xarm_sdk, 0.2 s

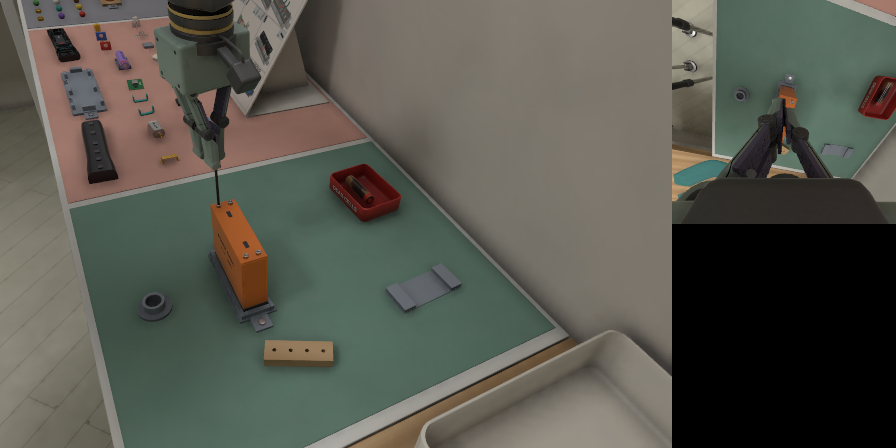R 640 61 192, -1 3 -100, 97 26 0, 2. Base. Camera 499 -463 551, 40 63 -66, 88 -47 9
arm.set_servo_cartesian([639.8, 60.6, 192.2, 179.9, -1.6, 105.0])
arm.set_gripper_position(12)
base.move(0.0, 0.0, 0.0)

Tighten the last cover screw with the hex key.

arm.set_servo_cartesian([642.6, 60.2, 191.2, 179.9, -1.6, 75.5])
arm.set_gripper_position(0)
base.move(-0.2, 0.0, 0.0)
